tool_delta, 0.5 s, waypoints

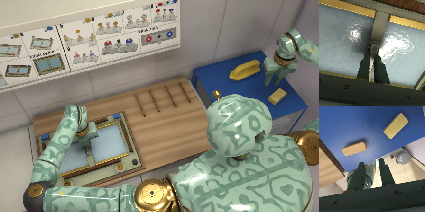R 452 879 764, 0 100 0, 99 0 11, 28. L -279 1042 566, 0 100 1, 94 0 35, 11. Base. Camera 1938, 1 81 59, 100 -1 0

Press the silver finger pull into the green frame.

R500500500 L501500499500500500523 B500500500
